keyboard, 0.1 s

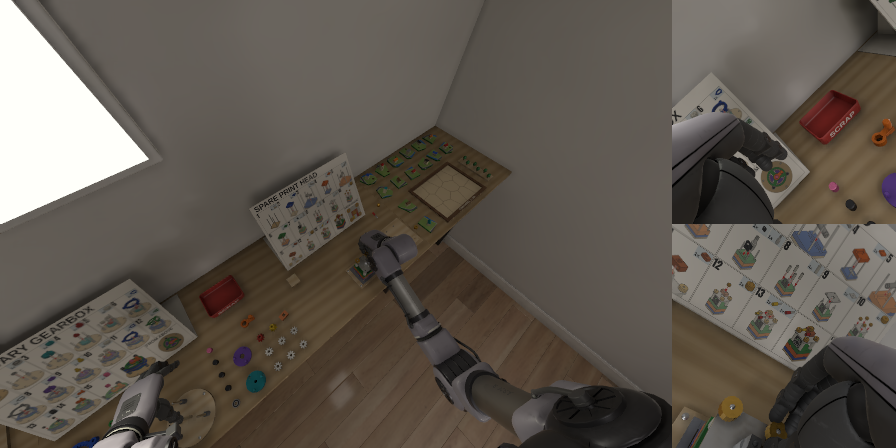R 114 806 377, 0 100 -1, -52 1 86, 9, tips 15 35 124, 22 61 125, 5 58 125, -12 41 57, -27 39 52. L -380 690 -34, 0 100 0, 47 0 -88, 96, tips 15 12 123, 26 -105 124, 5 -106 125, -16 -106 122, -40 -102 103. Base. Head -28 58. Camera 910, 0 85 53, 100 0 0

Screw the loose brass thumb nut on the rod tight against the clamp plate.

R> d1 e1 x9 ring 0 1 -1 little 0 1 -1
